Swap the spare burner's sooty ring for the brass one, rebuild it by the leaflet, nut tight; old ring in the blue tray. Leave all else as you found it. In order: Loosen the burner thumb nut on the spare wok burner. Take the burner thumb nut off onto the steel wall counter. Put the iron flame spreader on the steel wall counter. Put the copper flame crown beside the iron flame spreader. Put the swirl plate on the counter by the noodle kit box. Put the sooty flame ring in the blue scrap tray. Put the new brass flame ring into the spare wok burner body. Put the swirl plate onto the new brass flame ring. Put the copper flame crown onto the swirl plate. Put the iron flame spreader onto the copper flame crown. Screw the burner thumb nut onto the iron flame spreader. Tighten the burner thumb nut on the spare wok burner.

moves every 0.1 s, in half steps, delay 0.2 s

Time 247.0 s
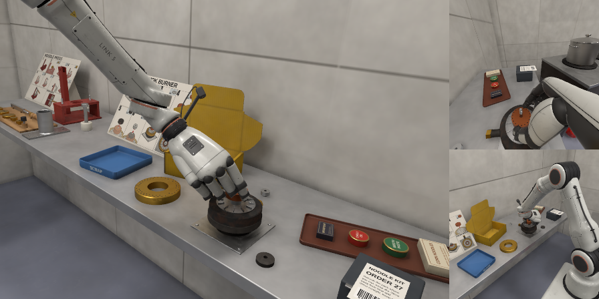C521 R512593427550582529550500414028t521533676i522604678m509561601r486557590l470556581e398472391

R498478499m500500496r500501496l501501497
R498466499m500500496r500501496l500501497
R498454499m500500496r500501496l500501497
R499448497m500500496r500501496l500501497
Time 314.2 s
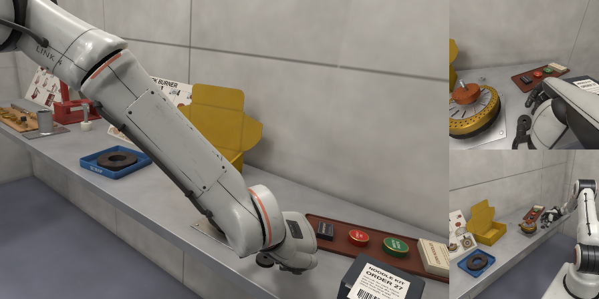C521 R530613397480583553594500535027t523533655i523600656m509562606r486557593l470555585e432498355

hold
hold
hold
R497498501
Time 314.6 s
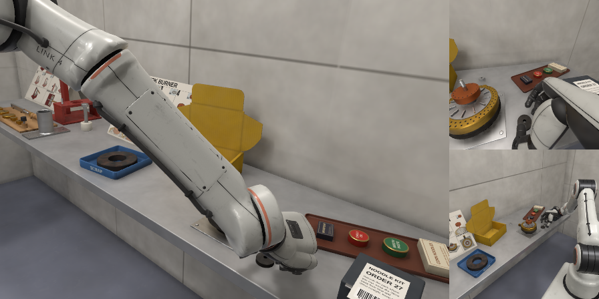C521 R530613397480583553594500535027t523533655i523600656m509562606r486557593l470555585e432498355

hold
hold
R497512501
R497528501
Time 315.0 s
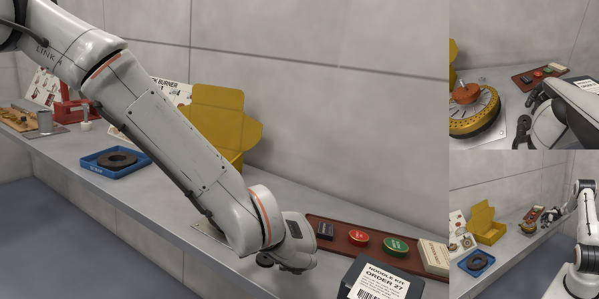C521 R530613397480583553594500535027t523533655i523600656m509562606r486557593l470555585e432498355

R497534501
R498530499
R498516499
R498504499
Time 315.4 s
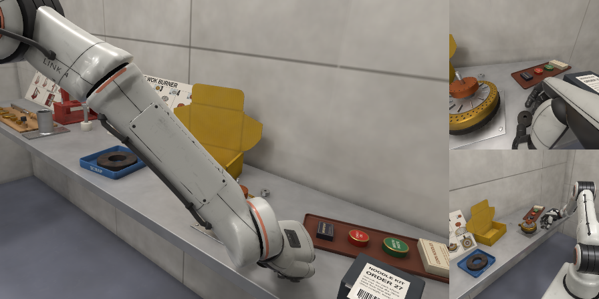C521 R530619397480583553594500535027t523533655i523600656m509562606r486557593l470555585e434500355

hold
hold
Rt500505500i500497500
Rt501507500i501495500
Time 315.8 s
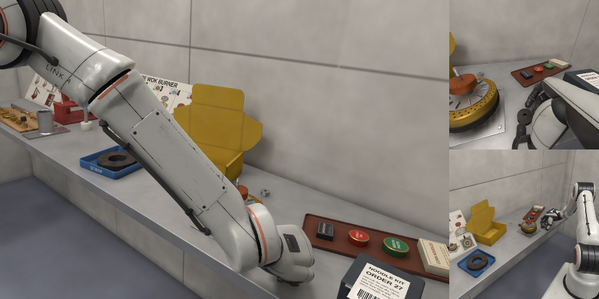C521 R530620397480583553594500535027t523533655i523600656m509562606r486557593l470555585e435502355

Ri501495500
Ri501495500
Rt500497500i500499500
Rt500504498i501494498m500500498r500500498l500500498
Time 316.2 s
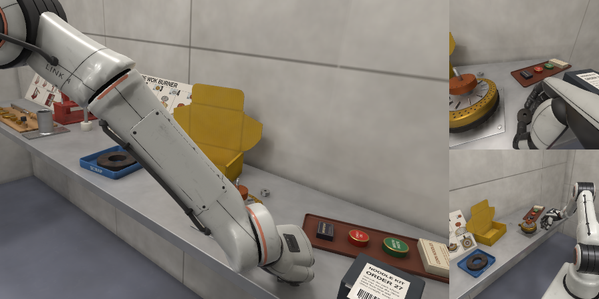C521 R530620397480583553594500535019t524538655i524596656m509562606r486557593l470555585e435502355

Rt501512496i502488495m500499495r500500496l501500496
Rt501515495i502486494r500500496l501501496
Rt501514495i502487494m500500495r500500496l501501496
Rt501512496i502489496m500500495r500500496l501501496
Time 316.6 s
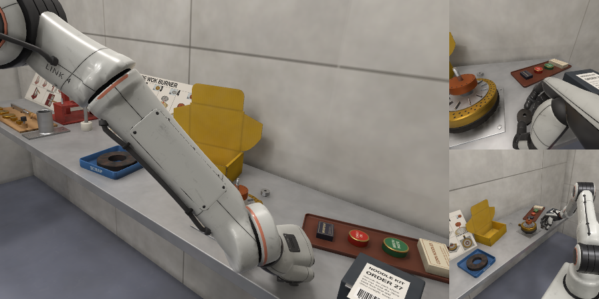C521 R530620397480583553594500535018t524538655i525594656m509561601r486557590l470556581e435502355

Rt500510497i501491497m500500496r500501496
Rm500500496r500501496l500501497
Rm500500496r500501496l500501497
R497490501500502500500t501511496i502490496m500500496r500501496l500501497
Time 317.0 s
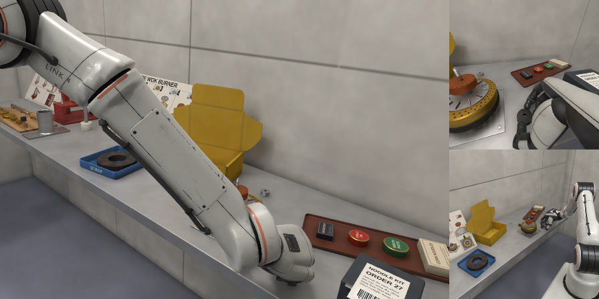C521 R530620397480583553594500535018t524538655i524594656m509561596r486558585l470557577e435502355

R497476501500506500500m500501496r499501497l500501497
R496452500501514498500r499502498l500501498
R494432499500518500500m500502498r499502498l500501499
R494410499500524500500t501513495i502487495l500501499
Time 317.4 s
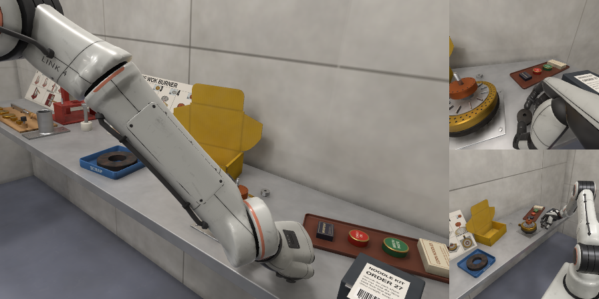C521 R530617397482583553595500531018t524538655i525594656m509562591r486559581l469558573e433500355

R496400500500526500500t501515494i502485494m500501499r500501499
R495392501500528500500t502517493i503484493
R495392501500530500500t502519493i503482492
R493390500500530500500t502521491i503480490
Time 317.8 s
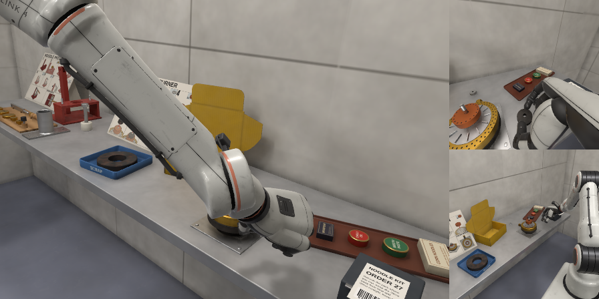C521 R530595397495582556600500509019t524538655i524594657m509564589r486561579l469560572e418481358

R493390500499528502500
R493392503497526501500t502522491i504479491
R495392504498524499500
R494396506500522500500
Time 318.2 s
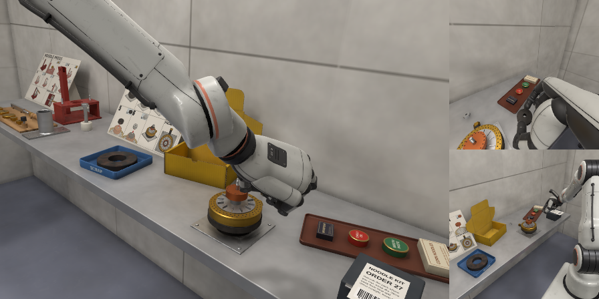C521 R529572397508582556599500487019t524538655i524593657m509564589r486561579l469560572e402469362

R493404508500520500500
R491420511499520502500
R489434514499520502500
R490444517498518499500
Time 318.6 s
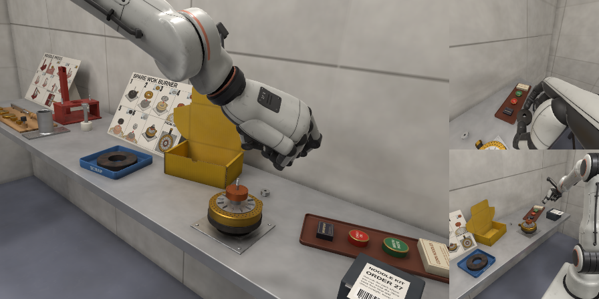C521 R529554398516582555596500472019t524538655i525593657m509564589r486561579l469560572e391464363

R490448517498518499500
R488462521499518502500
R486480527499518502500
R484496530500518500500
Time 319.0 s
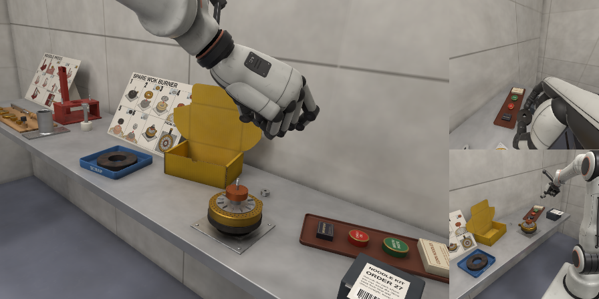C521 R527543401524582551591500458019t524538655i525593657m509564589r486561579l469560572e383461365

R483498532500520500500
R481500533500520500500
R482504534500518500500
R480524537499520502500
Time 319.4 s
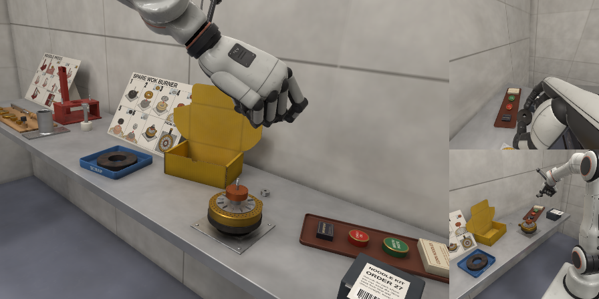C521 R524542407531583547583500445019t524538655i525593657m509564589r486561579l469560572e379460367

R480546542499522502500
R478564545500524500500
R477578547500524500500
R477588547500526500500
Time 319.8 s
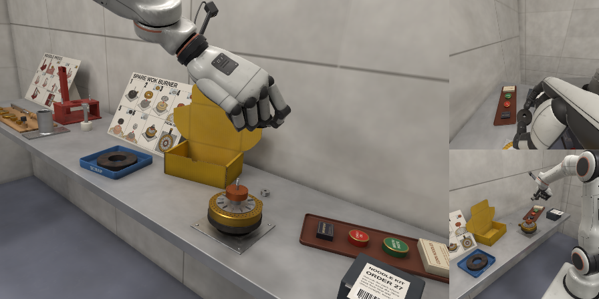C521 R521549415538583541573500432019t524538655i525593657m509564589r486561579l469560572e379460370

R477594542502528501500
R479592539502526501500
R484584530500522500500
R488570521500516500500
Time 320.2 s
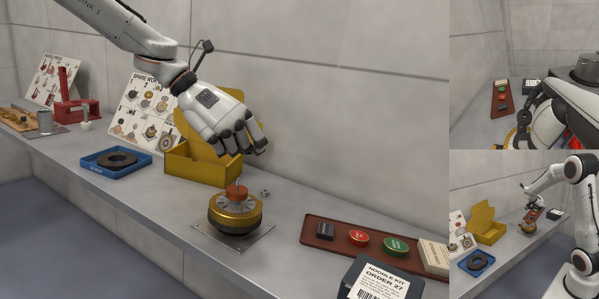C521 R516570425546583532556500417019t524538655i525593657m509564589r486561579l469560572e389466382

R492550509
R496530502
hold
R498500499
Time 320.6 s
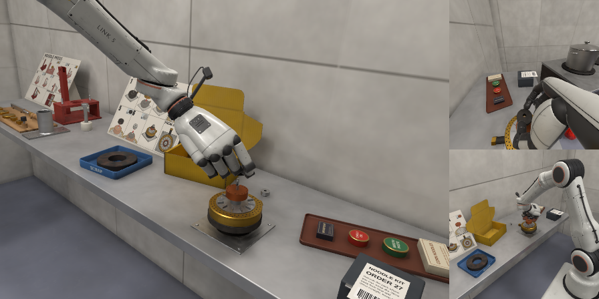C521 R514582428549583528550500413019t524538655i525593657m509564589r486561579l469560572e395470388

hold
hold
R497506498
R498514496
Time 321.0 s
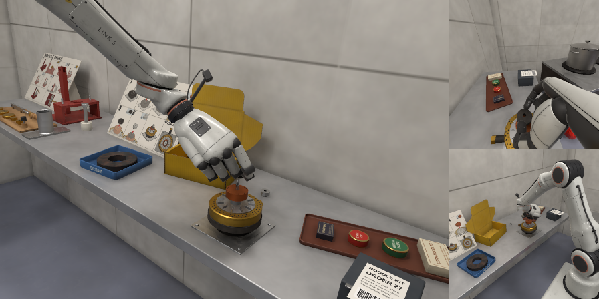C521 R514583428548583528550500414019t524538655i525593657m509564589r486561579l469560572e395470389

R498518496
R498516499
R497524498
R497530498
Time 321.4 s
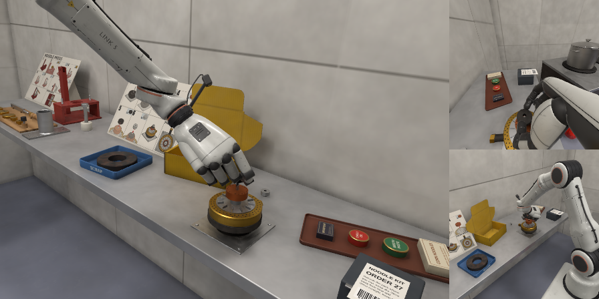C521 R514587428548583528550500414019t524538655i525593657m509564589r486561579l469560572e397471390

R498528499500502500500
R498520499
R498510499
hold
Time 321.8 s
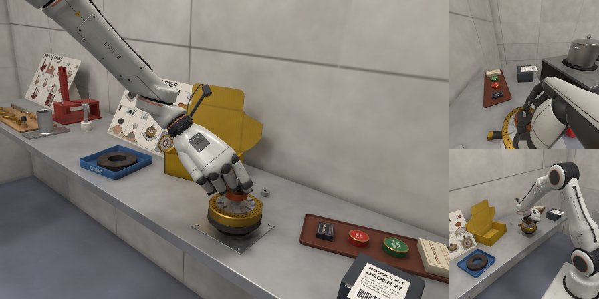C521 R514593428549583528550500413019t524538655i525593657m509564589r486561579l469560572e399473391

hold
Rt501512496i501489496
R498496499t499500500i500499500
R497484498t500499500i500501500
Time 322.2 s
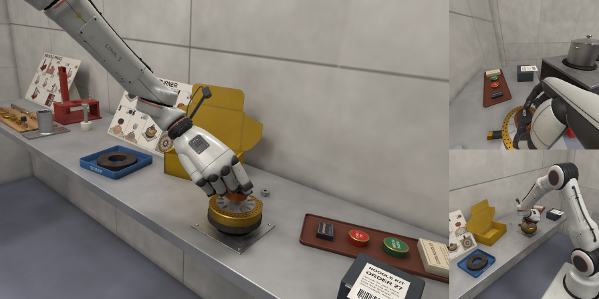C521 R514593428549583528550500413019t524538655i525593657m509564589r486561579l469560572e400474392

R497468498t500498500i500502500
R498448499t500497500i500503500
R498438499t499494500i499507500m500499506r500500504l501498504
R498444499i499506499m500499508r500498505l500498504
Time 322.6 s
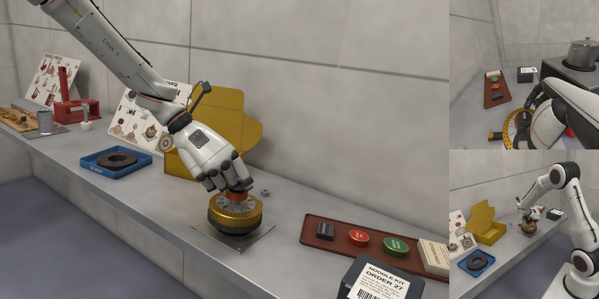C521 R514589428549583528550500413021t524537655i525595657m509564589r486561579l469560572e398472391

R498462499t500497499m500500508r500497510l501497508
R501480498m500500508l500499505
Rm500499507r500500505l500500504
Rm500499506r500500503l501500502
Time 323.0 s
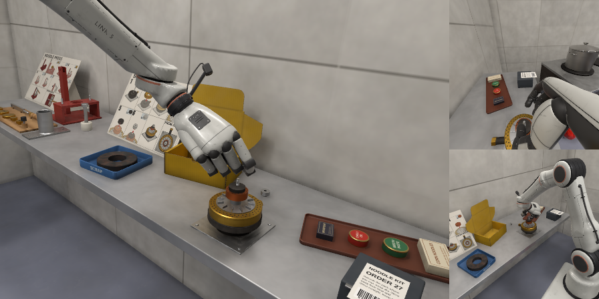C521 R514579428548583528550500413029t523532655i524601656m509563598r486558588l469556579e394469388

Rr500500503l501500502
Rl501500502
Rr500499502l500500502
Rt500499502i500502503m500500501
